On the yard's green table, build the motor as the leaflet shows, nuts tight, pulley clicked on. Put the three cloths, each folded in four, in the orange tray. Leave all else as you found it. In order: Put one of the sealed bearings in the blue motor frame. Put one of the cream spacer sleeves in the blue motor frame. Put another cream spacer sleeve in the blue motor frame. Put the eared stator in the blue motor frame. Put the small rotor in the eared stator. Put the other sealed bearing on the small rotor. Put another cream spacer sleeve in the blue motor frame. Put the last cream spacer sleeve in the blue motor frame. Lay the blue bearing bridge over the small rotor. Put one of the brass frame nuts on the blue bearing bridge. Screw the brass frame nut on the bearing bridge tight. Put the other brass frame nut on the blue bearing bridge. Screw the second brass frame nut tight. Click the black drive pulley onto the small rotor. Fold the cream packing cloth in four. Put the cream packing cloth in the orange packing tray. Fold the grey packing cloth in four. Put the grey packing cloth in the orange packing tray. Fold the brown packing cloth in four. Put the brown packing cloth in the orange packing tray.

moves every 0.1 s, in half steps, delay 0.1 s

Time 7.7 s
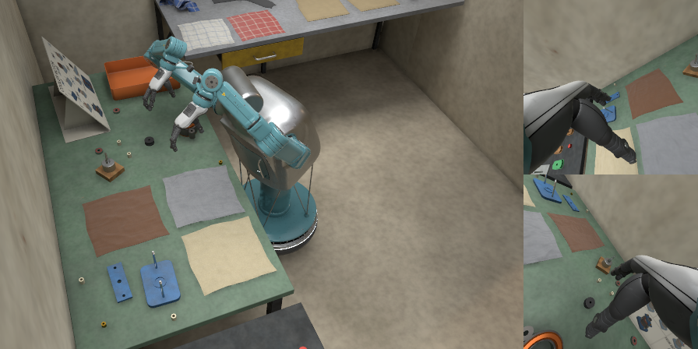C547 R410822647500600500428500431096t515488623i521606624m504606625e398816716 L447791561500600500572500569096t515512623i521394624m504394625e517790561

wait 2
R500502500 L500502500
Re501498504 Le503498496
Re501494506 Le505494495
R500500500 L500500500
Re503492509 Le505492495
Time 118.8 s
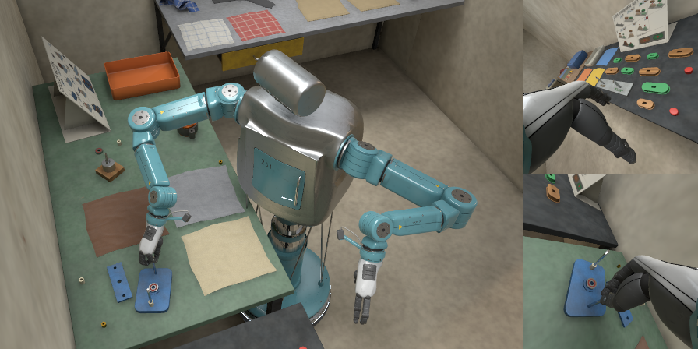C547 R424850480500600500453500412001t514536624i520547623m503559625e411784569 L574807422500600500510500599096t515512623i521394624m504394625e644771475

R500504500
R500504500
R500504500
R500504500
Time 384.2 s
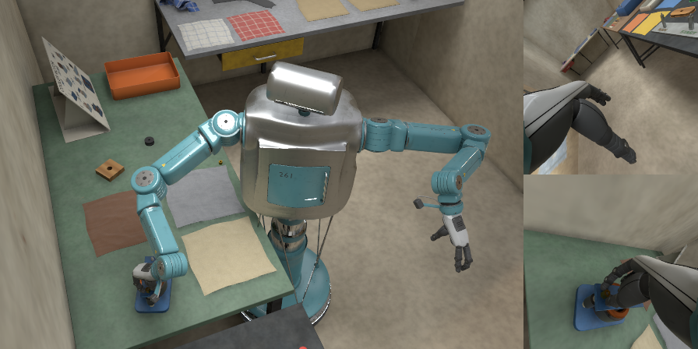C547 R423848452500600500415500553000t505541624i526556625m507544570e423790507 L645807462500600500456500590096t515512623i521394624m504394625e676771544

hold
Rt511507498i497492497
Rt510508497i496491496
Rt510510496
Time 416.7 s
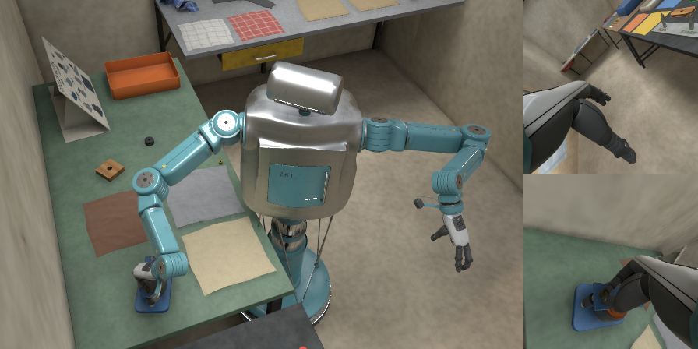C547 R423849453500600500415500553000t513536624i516557625m507545563e424793508 L645807462500600500456500590096t515512623i521394624m504394625e676771544

Rt500499500i500499500
Ri500501500
Rt500498500i500502500
R498502498t501498500i500503500
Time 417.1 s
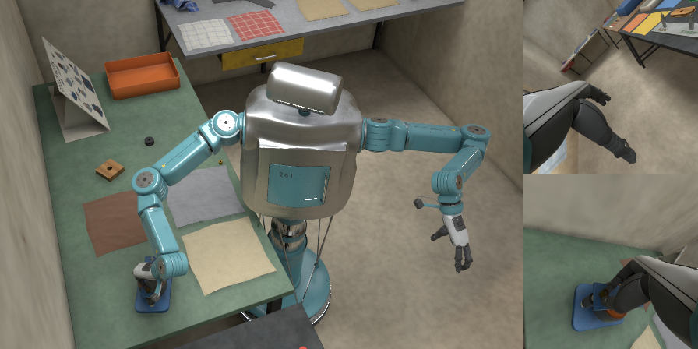C547 R423849453500600500415500552001t512535624i516558625m507545563e423793508 L645807462500600500456500590096t515512623i521394624m504394625e676771544

Rt501498500
Rt501498500i500502500
Ri500502500
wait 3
R500500500
Re496486497
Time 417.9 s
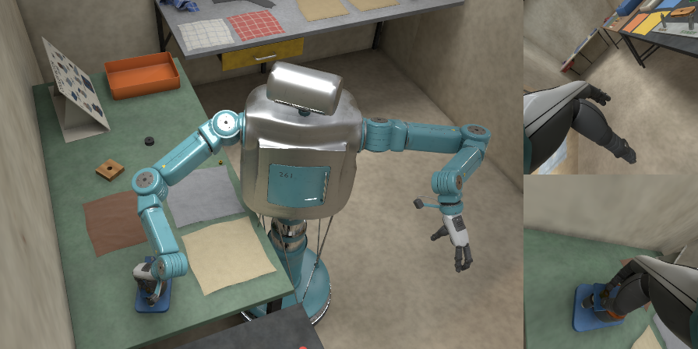C547 R423849453500600500415500552005t512533623i516561624m507545563e423793508 L645807462500600500456500590096t515512623i521394624m504394625e676771544

Rt501499501
hold
Ri500499500
R500500500
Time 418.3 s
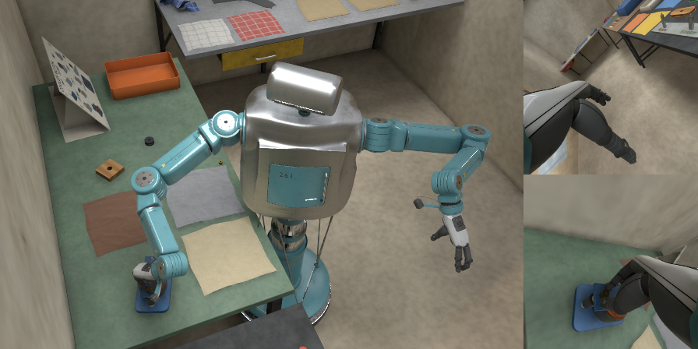C547 R423849453500600500415500553006t513533624i516562625m507545563e423791507 L645807462500600500456500590096t515512623i521394624m504394625e676772544

R500500500500488500500
R500500498500464500500i500499500
R500500498500446500500t500500499
R502500498500438500500
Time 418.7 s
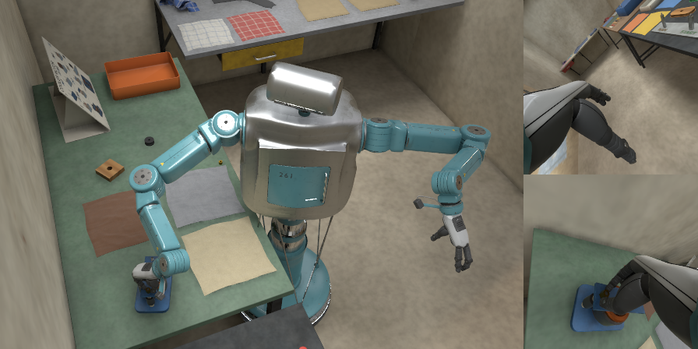C547 R423849453500600500407500537006t513532624i516561625m507545563e422791509 L645807462500600500456500590096t515512623i521394624m504394625e676772544

R502500498500436500500
R502500498500436500500t499500500
R502500500500438500500i500498500
R502502500498438500500
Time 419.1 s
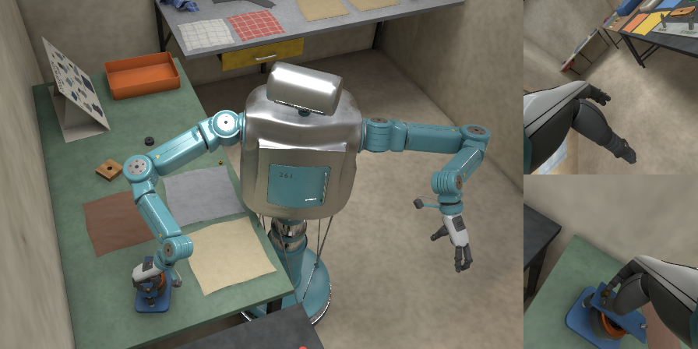C547 R423849453500600500401500486006t513532624i516562625m507545563e414787519 L645807462500600500456500590096t515512623i521394624m504394625e676772544

R502500500498438500500
R504500501500448500500i500497499
R502500498500474498500i501496499
R502500498500492498500
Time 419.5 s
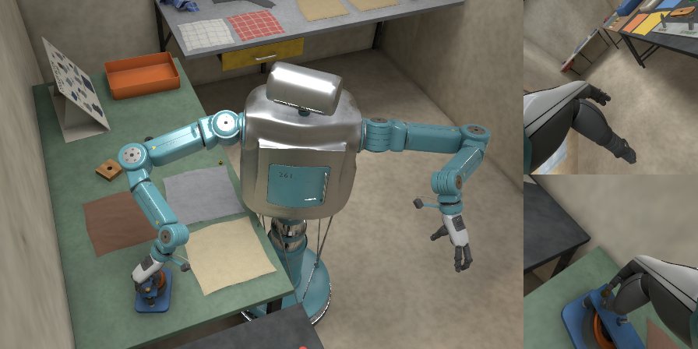C547 R423849453499600500412499453006t513532624i515563625m507545563e411785527 L645806462500600500456500590096t515512623i521394624m504394625e676772544

R502500498i501494499
R502500498i501494498
Ri501493498
R504500499
R504500499i501493498
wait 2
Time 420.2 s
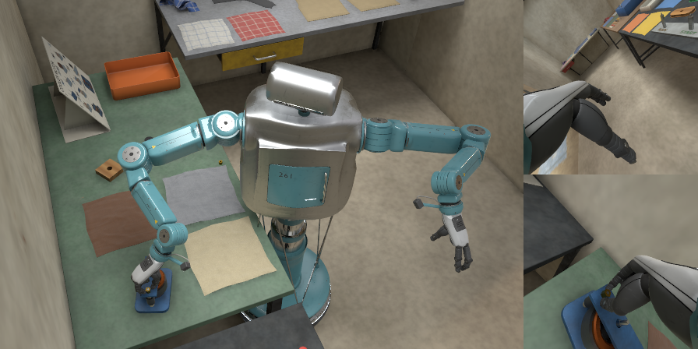C547 R423849453500600500412500452006t513532624i515562625m507545563e410785527 L645807462500600500456500590096t515512623i521394624m504394625e676772544

Rt502503501i500499500m499499511
R502500498i500501500
Rt502504500
Rt501505500
R498502500t501505500
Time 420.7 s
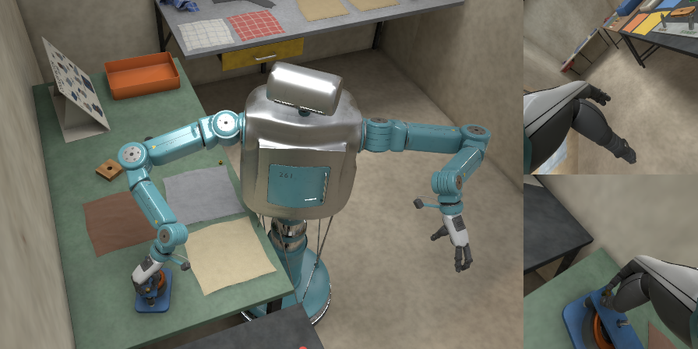C547 R424849452500600500412500452003t514535624i515564625m506543574e410785527 L645807462500600500456500590096t515512623i521394624m504394625e676772544

Rt501501500i500498500
R498504500t501506497i501493498m500500499
Rt502510496i502488497m500500497
Rt502513495i502487496
